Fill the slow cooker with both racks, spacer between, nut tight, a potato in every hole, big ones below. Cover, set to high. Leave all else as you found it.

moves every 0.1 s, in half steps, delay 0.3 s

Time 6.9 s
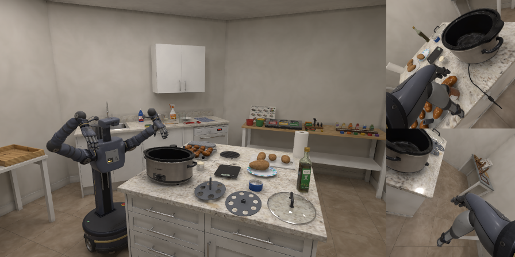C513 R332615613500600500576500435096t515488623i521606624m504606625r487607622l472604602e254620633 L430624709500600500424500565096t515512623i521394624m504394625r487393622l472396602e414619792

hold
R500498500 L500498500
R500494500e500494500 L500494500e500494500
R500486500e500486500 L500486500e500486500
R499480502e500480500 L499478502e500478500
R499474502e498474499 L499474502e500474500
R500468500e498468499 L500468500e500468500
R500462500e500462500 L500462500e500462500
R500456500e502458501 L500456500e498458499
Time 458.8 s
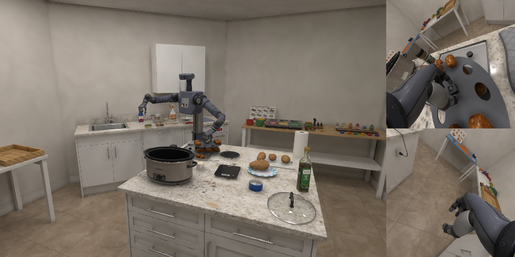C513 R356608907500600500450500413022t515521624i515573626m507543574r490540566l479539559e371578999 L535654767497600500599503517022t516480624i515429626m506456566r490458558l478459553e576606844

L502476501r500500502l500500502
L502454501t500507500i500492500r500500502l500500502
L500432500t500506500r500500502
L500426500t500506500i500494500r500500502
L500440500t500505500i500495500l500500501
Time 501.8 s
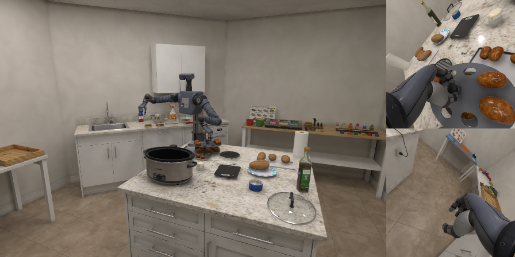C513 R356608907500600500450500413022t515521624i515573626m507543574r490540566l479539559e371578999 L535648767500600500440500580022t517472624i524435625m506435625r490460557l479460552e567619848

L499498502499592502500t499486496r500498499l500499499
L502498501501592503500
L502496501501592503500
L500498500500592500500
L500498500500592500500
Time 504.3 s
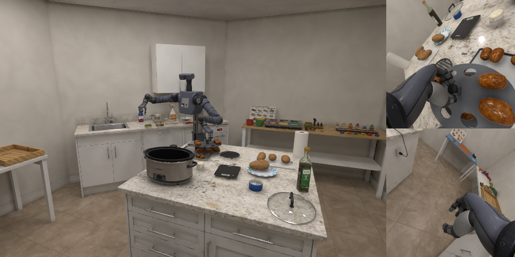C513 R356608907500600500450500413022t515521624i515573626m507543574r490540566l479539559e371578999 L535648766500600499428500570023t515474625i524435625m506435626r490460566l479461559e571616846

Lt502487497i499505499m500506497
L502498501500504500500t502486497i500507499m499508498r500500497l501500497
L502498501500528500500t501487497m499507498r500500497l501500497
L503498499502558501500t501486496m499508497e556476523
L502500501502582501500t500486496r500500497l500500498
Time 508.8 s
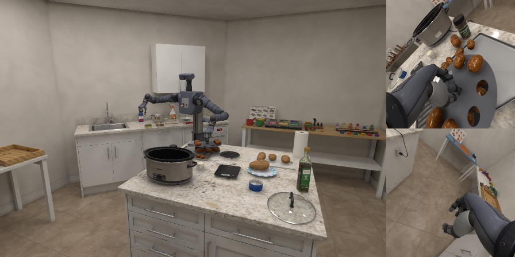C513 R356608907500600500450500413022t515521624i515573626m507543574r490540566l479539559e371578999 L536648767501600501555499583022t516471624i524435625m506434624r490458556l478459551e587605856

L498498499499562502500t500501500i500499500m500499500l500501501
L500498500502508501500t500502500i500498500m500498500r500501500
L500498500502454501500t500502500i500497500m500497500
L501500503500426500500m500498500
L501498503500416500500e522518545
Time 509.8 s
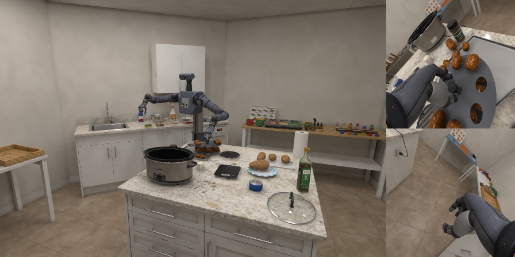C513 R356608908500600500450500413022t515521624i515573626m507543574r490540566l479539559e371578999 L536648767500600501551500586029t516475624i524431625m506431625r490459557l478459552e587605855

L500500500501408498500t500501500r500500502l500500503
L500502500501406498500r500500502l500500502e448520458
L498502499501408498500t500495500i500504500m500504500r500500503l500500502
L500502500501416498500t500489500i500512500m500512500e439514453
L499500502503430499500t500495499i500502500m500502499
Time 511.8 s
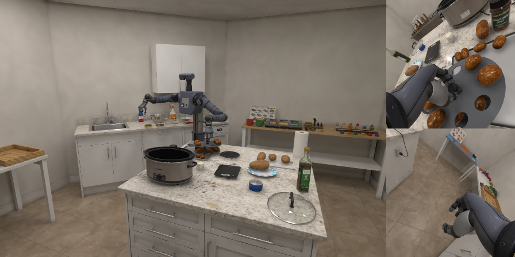C513 R356608907500600500450500413022t515521624i515573626m507543574r490540566l479539559e371578999 L536649767501600501508499600020t516470624i523435625m505437624r490459557l479460552e584610855

L498498499500588500500
L498498499501584503500
L500496500501562503500
L498496499500538500500r500499500
L497496501500518500500
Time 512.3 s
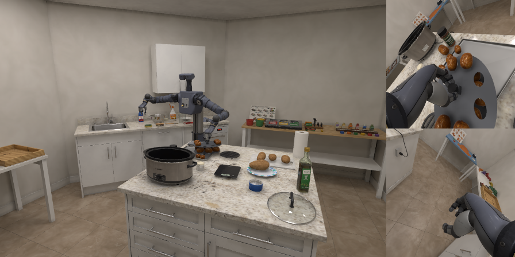C513 R356608907500600500450500413022t515521624i515573626m507543574r490540566l479539559e371578999 L536649767501600500579499561020t516470624i523435625m505437624r490458556l478459551e588601853

L499496502500506500500
hold
hold
Lt501469487m501512495
hold
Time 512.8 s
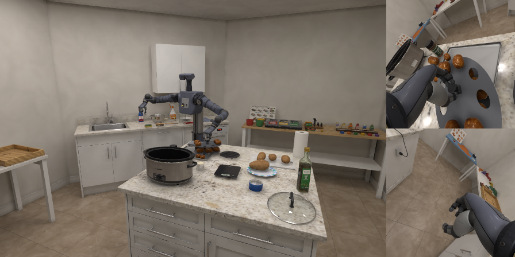C513 R356608907500600500450500413022t515521624i515573626m507543574r490540566l479539559e371578999 L536648767500600501592499539020t515470624i523435625m505437624r490457556l478459551e585599847

L497496501
hold
hold
Lt501483495i499508498m499507498
L497496501497496501500t501500500i499500500m500501500
L497496501497468501500t500501500i500498500m500499500
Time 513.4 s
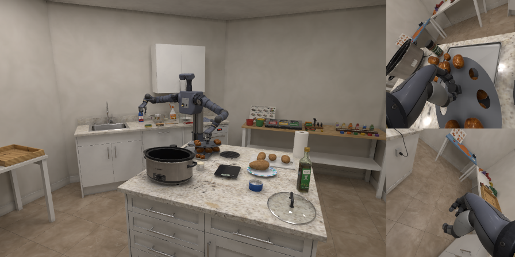C513 R356608907500600500450500413022t515521624i515573626m507543574r490540566l479539559e371578999 L536648767500600501592499540020t514471624i523435625m507436625r490457556l478459551e585599847

L499498502500438500500t500502500i500497500m500497500
L500498504500420500500t500502499i500496500m500496499e502550545
L499498502500408500500t501502499m500496499e485570542
L500500500500402500500i500499500m500497500
L500502500500404500500t501502500m500499500e475542511
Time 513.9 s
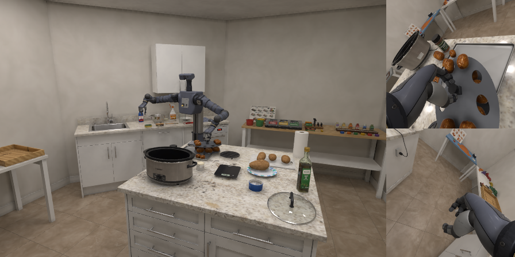C513 R356608907500600500450500413022t515521624i515573626m507543574r490540566l479539559e371578999 L535648767500600500580500560026t513474624i523433625m507434625r490457556l478459551e587600852

L500502500500402500500r500501504l501502503
L500502500501398498500i500499500l501502505
L500500500501398498500r500502507l500501504
L498500499501400498500t501499501i500501501m500501501r500501507l500501506e438516451
L500502500501406498500t501490501i500510501m500510501
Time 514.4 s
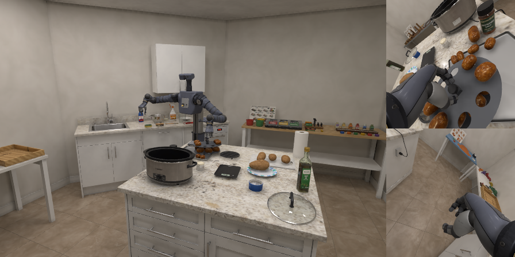C513 R356608907500600500450500413022t515521624i515573626m507543574r490540566l479539559e371578999 L535648767499600500504500600031t514477624i523431625m507430625r490458557l478459551e581615857

L503500499501418498500t500489500i500512500m500511500
L499502502501448498500t500492500i500508499m500506500r500500501
Lt501494498i500503498m499503498
L500500504501496498500t503488497i499505498m499506497r500500498l501499498
Lt504482494i498508497m499509495r500500497
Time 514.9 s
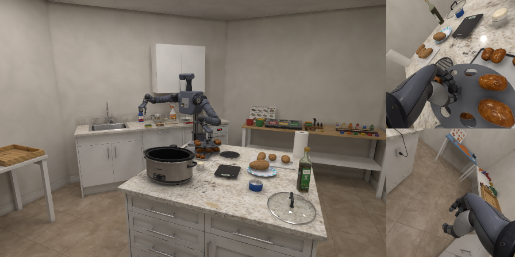C513 R356608907500600500450500413022t515521624i515573626m507543574r490540566l479539559e371578999 L535648766499600499426500567023t515473625i524436627m507435627r490459566l478461559e564620847

L501500503501502498500t502485496m500508497l501499497
L500500500503530499500t502478492i498512496m499512495r500500497l501500497
L502498501503564499500t502475491i498514496m499513495r500500497e561480526
L501498503502584501500t502476492i498513496m500512495l500500498
L502498501500586500500t501475491m500512495r500500497l500500498
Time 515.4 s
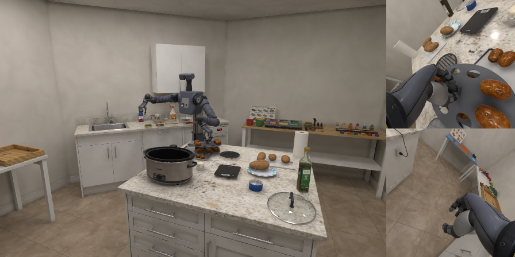C513 R356608907500600500450500413022t515521624i515573626m507543574r490540566l479539559e371578999 L535648767500600499420501560021t516472625i524436626m506435625r490459564l479460557e562621845

L502498501500568500500t501472489i498515494m500514494l500500498
L500500500500482500500t501470488i498516494r500499497l500499498
Lr500499497l500499498
Li497515495
hold
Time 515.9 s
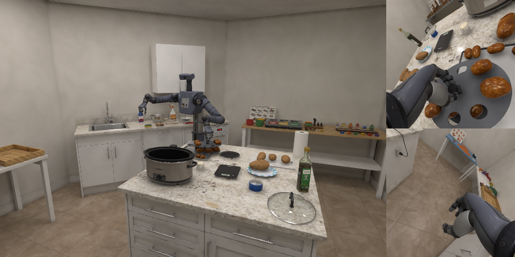C513 R356608907500600500450500413022t515521624i515573626m507543574r490540566l479539559e371578999 L535648767501600501475499597020t517471624i524437626m506436625r490460560l479460554e577615853

Lm499515494r500499499l500499499
Lt502478493i498510497m500511496
Lt500493498i499503499m500503499
Lt500501500i500499500m500499500r500501500l500501501
Lt500502500i500498500m500498500
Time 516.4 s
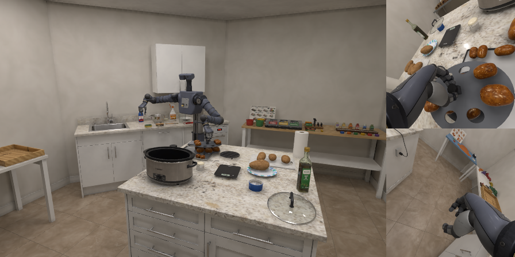C513 R356608907500600500450500413022t515521624i515573626m507543574r490540566l479539559e371578999 L535648767501600501457500590020t515471624i524438625m506436625r490459557l478459552e574617851

Lt500503500i500497500m500497500
Lt500504500i500495500m500496500r500500501
Lt500506500i500492500m500493500r500500503l500500503
Lt500504500i500494500m500496500r500501503l501501503
Lt500502500r500501507
Ll501501505
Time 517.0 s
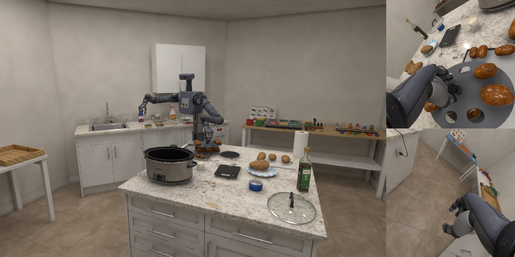C513 R356608907500600500450500413022t515521624i515573626m507543574r490540566l479539559e371578999 L535648767501600501457500590028t515476625i524434625m506432625r490459557l478460552e574617851

L499494502
L499478502r500500502
L498458499
L496438495500502500500r500500501l500500501
L486432488498506499500t500501500i499499500m500499500
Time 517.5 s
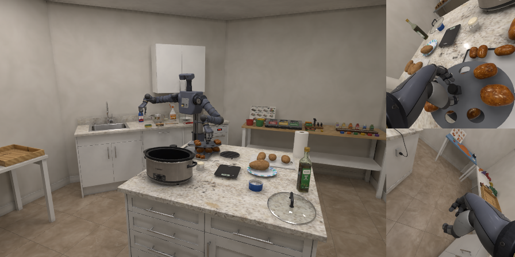C513 R356608907500600500450500413022t515521624i515573626m507543574r490540566l479539559e371578999 L535648767501600501457499590037t515479625i524428625m506428625r490460565l479461558e574617851

L460456465492514498500
L437486445488522497500t500503500i500497500m500497500
L427498435486524496500
L424500431488522497500t501504500i500496500m500496500
L426502432487520499500
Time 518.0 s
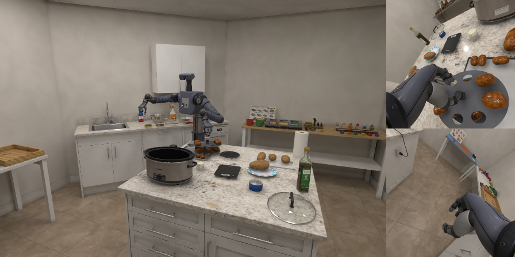C513 R356608908500600500450500413022t515521624i515573626m507543574r490540566l479539559e371578999 L531634763501600498462502592038t515480625i524427625m506427625r490460566l479461560e572612845

L424504435487520499500t500503500i500496500m500496500
L426510436487522499500
L429520438487522499500t500503500i500497500m500497500
L439546446488518500500t500502500
L452570459490514501500
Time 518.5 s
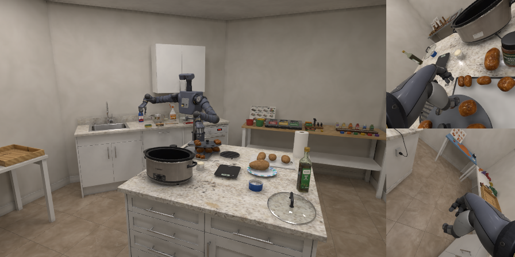C513 R356608907500600500450500413022t515521624i515573626m507543574r490540566l479539559e371578999 L511634745503599487481514597046t515484625i524423625m506422625r490460566l479461560e558611834

L468584475493510500500e471520506
L484584488494508499500e483518509
L492566493
L496544500497502501500
L497522501
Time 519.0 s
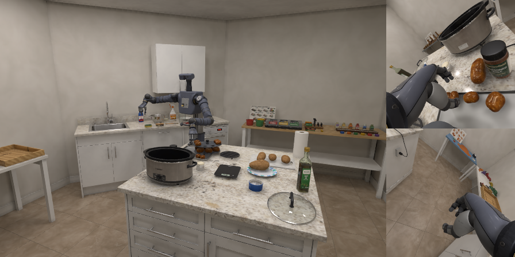C513 R355608907500600500450500413022t515521624i515573626m507543574r490540566l479539559e371578999 L497648731501598478497522598052t515486625i524420625m506419625r490460566l479461560e544614831

hold
L500500500
hold
hold
hold
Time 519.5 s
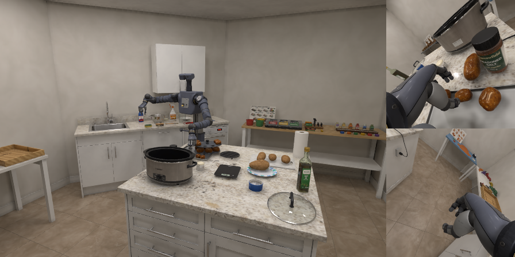C513 R356608907500600500450500413022t515521624i515573626m507543574r490540566l479539559e371578999 L496658731500597476499524597052t515486625i524420625m506419625r490460566l479461560e542617832

L501502498
hold
L500502500
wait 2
L502504501500502500500
L501518498500506500500
L500536496500512500500
L499548495500512500500
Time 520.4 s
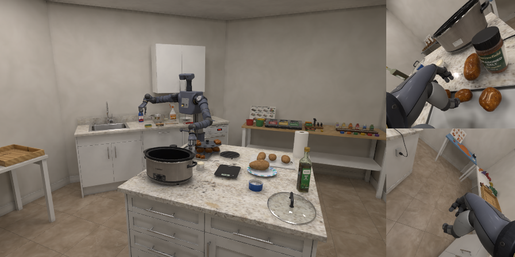C513 R356608907500600500450500413022t515521624i515573626m507543574r490540566l479539559e371578999 L496658730500597476499524597052t515486625i524420625m506419625r490460566l479461560e542617832

L500554496500510500500
L498546499
L500534500
L499518502
L500506500
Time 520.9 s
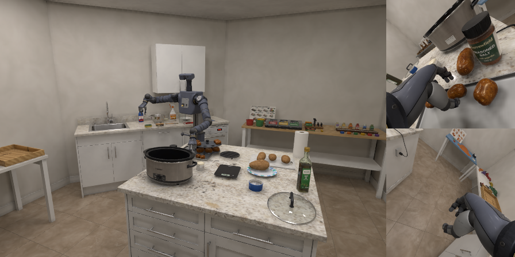C513 R356608907500600500450500413022t515521624i515573626m507543574r490540566l479539559e371578999 L496670729498597476508524597052t515486625i524420625m506419625r490460566l479461560e540618833

hold
Lt500495500i500504500m500505500
Lt500487500i500512500m500512500
Li500512500m500512500
Lt500492500i500512500m500512500
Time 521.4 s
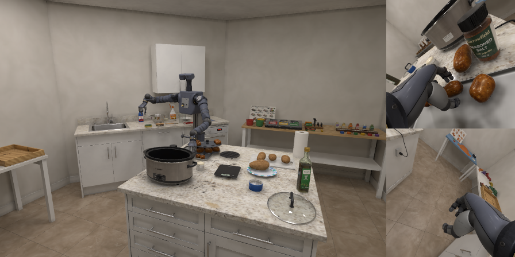C513 R356608907500600500450500413022t515521624i515573626m507543574r490540566l479539559e371578999 L496673729498597476508524597052t515486625i524420625m506420625r490460566l479461560e538619833

Lt501497499i500498499m500499499
Lt502491498i499499499m500501498r500499498l500500498
Lt502483495i499502498m499503497r500500497l501500497
Li499504499
L498496499t502482496i500508499m500508498r500500497l501499497
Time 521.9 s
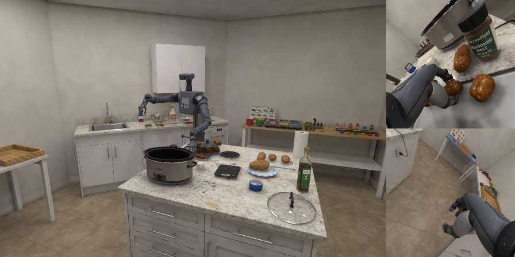C513 R356608907500600500450500413022t515521624i515573626m507543574r490540566l479539559e371578999 L496673729498597476508524597035t515480625i524430625m507430626r490460566l479461560e538619833

L499486497m500509498r500500497
L499474497t501484497l500500498
L500462500i499508498r500500497l500500498
L501456503l500500498
L501460503
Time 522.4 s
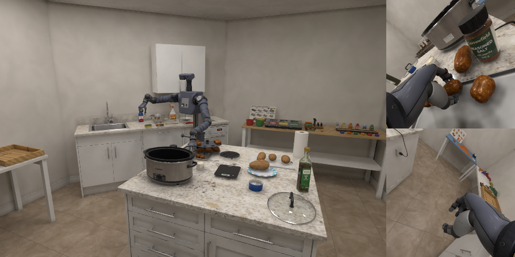C513 R356608907500600500450500413022t515521624i515573626m507543574r490540566l479539559e371578999 L495671729498597476508524597033t515477624i524430625m506429625r490460561l479460555e539619833

L502470501r499499498l500499498
L500484500
hold
L498500499r500499499l500499499
hold
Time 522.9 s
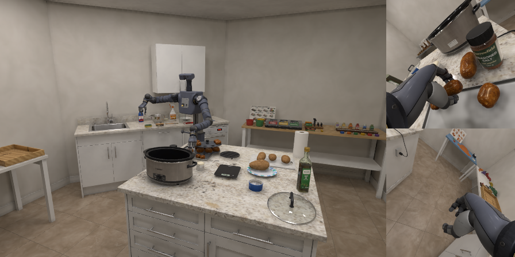C513 R356608907500600500450500413022t515521624i515573626m507543574r490540566l479539559e371578999 L496662729498597476508524597033t515478624i524430625m506430625r490459558l479460552e542617832

L500496500
L503480502500498500500t500483496r500499499
L507458504500496500500
L512432507503494499500
L517414510504492500500
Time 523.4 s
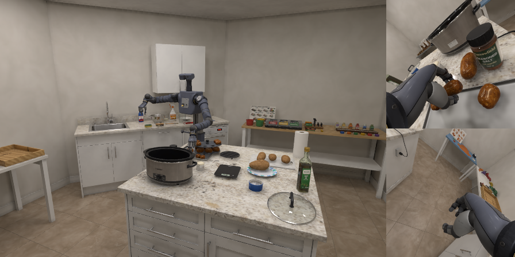C513 R356608907500600500450500413022t515521624i515573626m507543574r490540566l479539559e371578999 L496661729498597476507524597033t515478624i524430625m506430625r490458557l478459551e542617832

L530408520507486500500e532470489
L545418531511478497500e537470492
L563440539513472498500
L577464547517466498500
L587484553520462498500
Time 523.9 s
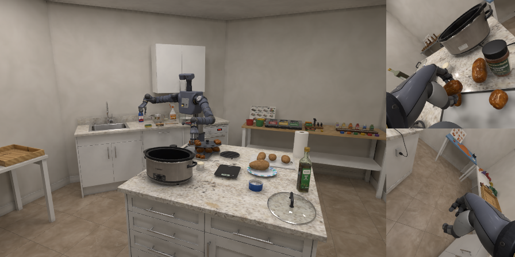C513 R356608907500600500450500413022t515521624i515573626m507543574r490540566l479539559e371578999 L501641733501598480498520598032t514478624i524431625m506429625r490458556l478458551e548612830

L587500553519464499500
L574530543517468498500
L559556534514472499500
L535566520510482499500
L516564509505492499500
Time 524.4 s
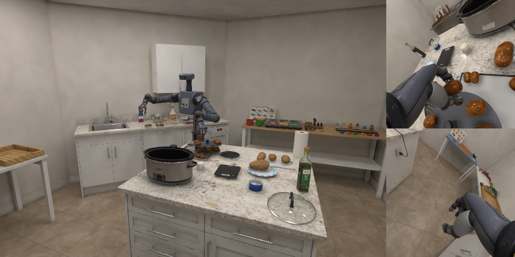C513 R356608907500600500450500413022t515521624i515573626m507543574r490540566l479539559e371579999 L522635746505600495468506594032t514477624i524431625m506429625r490458556l478458551e561608833

L505552503
L502536501t501488498i499506499m500506498
L499518502t500496499i500502499m500502499
Lt500501500i500499500m500499500
L500500500t500502500i500498500m500498500
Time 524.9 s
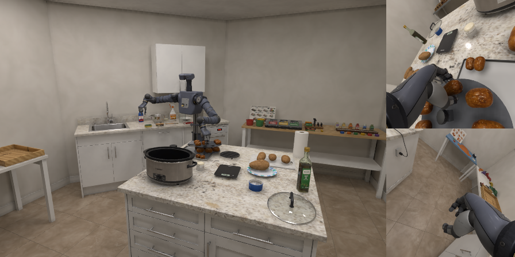C513 R356608907500600500450500413022t515521624i515573626m507543574r490540566l479539559e371579999 L529651750506600502457501590032t514478624i524431625m506429625r490458556l478458551e563612837

Lt500503500i500496500m500497500
Lt500504500i500496500m500496500
Lt501503500i500496500m500496500r500500503l500501501
Lr500501504l501502505
L500496500r500502507l500501504
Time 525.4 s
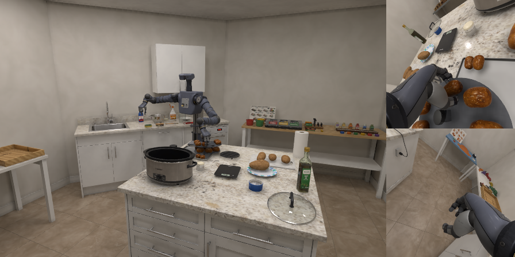C513 R356608907500600500450500413022t515521624i515573626m507543574r490540566l479539559e371579999 L529652750506600502457501590039t514481624i524427625m506426625r490458556l478458551e562613838

L500480500i500499500l500501503e507488495
L500460500r500500504l500500502
L500434500r500500502
L497418494499504502500t500503500i500496500m500497500r500500502l500500502
L481436466498522503500r500500502
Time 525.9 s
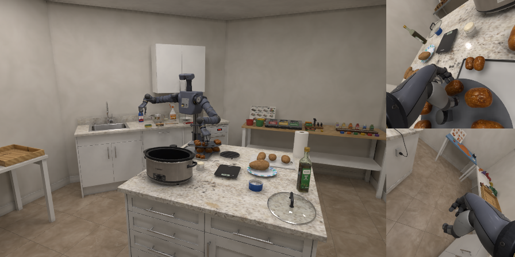C513 R356608907500600500450500413022t515521624i515573626m507543574r490540566l479539559e371579999 L529649750506600502457501590044t515483624i524424625m506423625r490460563l478460555e563612837

L464464435500540504500t500504500i500496500m500496500l500500502
L451490416501548505500t500507500i500493500m500494500r500500501
L449508413499550506500t500504500i500497500m500497500
L455536423497544505500t500508500i500493500m500493500l501500501
L464560438497536505500
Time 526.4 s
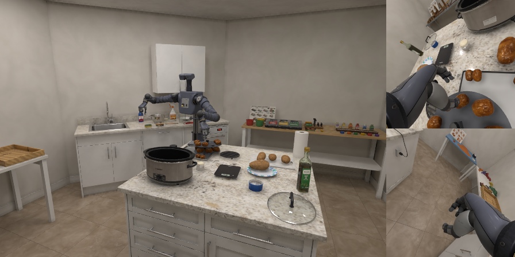C513 R356608908500600500450500413022t515521624i515573626m507543574r490540566l479539559e371579999 L524634741504600501476500597051t515486624i524420625m506420625r490459566l478460558e560606831

L476578461498524503500
L488586481499512502500
L495572493497506501500
L498550496497504501500
L498526499
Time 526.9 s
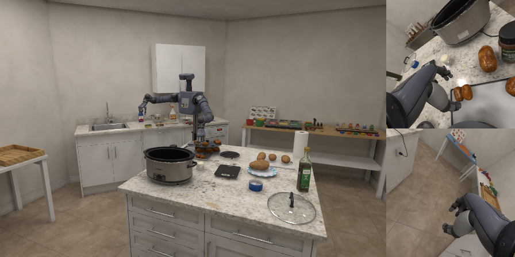C513 R356608907500600500450500413022t515521624i515573626m507543574r490540566l479539559e371579999 L514648724500600501509499600068t514495624i524412625m507412625r490460566l479460559e544603824

hold
hold
L498520499500502500500i500499500m500499500
L498540499
L497550498500502500500
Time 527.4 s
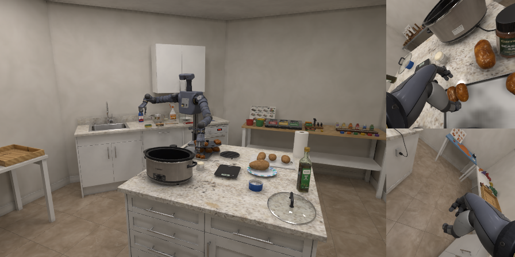C513 R356608907500600500450500413022t515521624i515573626m507543574r490540566l479539559e371579999 L513657724500600500511500599068t514495624i524412625m507412625r490460566l479460559e540606824

L498552499500502500500
L500546500
L499534502
L500518500
L500506500
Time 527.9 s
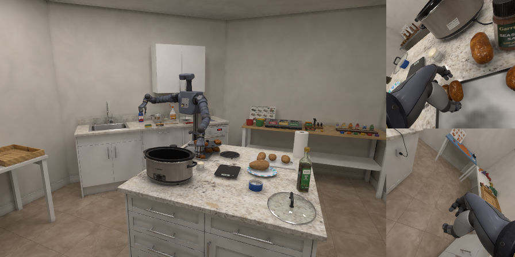C513 R356608907500600500450500413022t515521624i515573626m507543574r490540566l479539559e371579999 L513668723500600500513500599069t514495624i524411625m507411625r490460566l479460559e535606824

hold
Lt500496500i500505500m500504500
Lt500488500i500513500m500512500
Lt500488500i500513500m500512500
Lt500489500i500505500m500511500
Lt500501500m500501500
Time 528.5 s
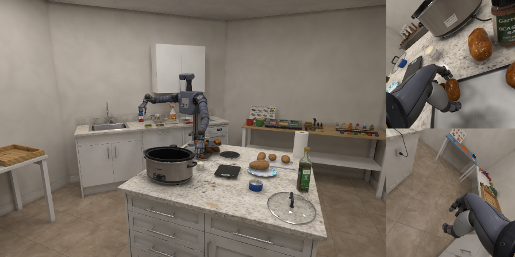C513 R356608907500600500450500413022t515521624i515573626m507543574r490540566l479539559e371579999 L513672723500600500513500599068t515495624i524412625m507412625r490460566l479460559e532606824

Lt501494500i499503500m500502499r500500499
Lt501488498i499507499m500505498r500500497l500500497
Lt502482498i499509499m500508498
L500498500r500500497
L500488500t501482497i499510499m500509498r500500497l501499498
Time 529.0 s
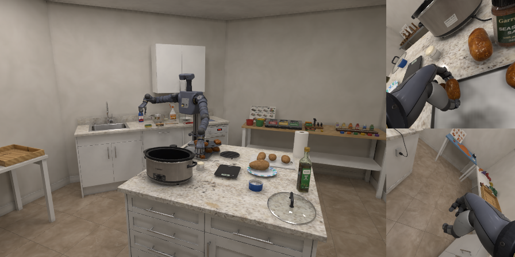C513 R356608907500600500450500413022t515521624i515573626m507543574r490540566l479539559e371579999 L513672723500600500513500599053t515489625i524421625m506421626r490460566l479460559e533606824

L502476501t501482497i499510499r500500497l501499498
L502462501i499510499m500510498r500500497l501499498
L500458500t500491498i500506499m500508499r500500497l500500498
L500462500t499511502i501494501m500495502r500500502l500501502
L500472500t499512503
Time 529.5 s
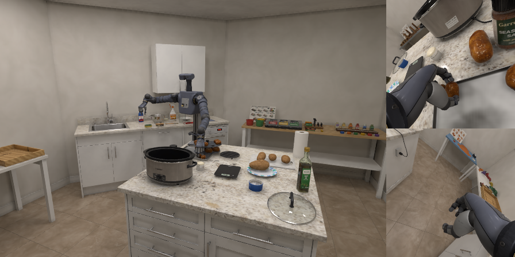C513 R355608907500600500450500413022t515521624i515573626m507543574r490540566l479539559e371579999 L513669723500600500513500599032t516475623i523430624m506427624r490460561l479460555e534607824

L500486500
Lr500500502l500500502
L500500500r500500502
L502500501500498500500t500502500i500499500m500499500l500500502
L503502502496488500500r500500502
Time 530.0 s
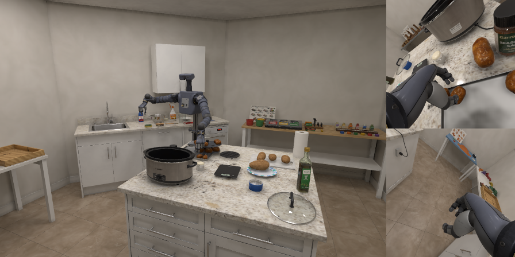C513 R356608907500600500450500413022t515521624i515573626m507543574r490540566l479539559e371579999 L513661723500600500513500599038t515479624i524427625m506426625r490460563l479460556e538606824

L505506503494478499500t500502500i500497500m500498500
L507506504491474499500i500498500l500501501
L509508505491470499500t500502500i500497500m500497500
L509508505491468499500t500502500
L507510504491470499500t500503500i500498500m500498500
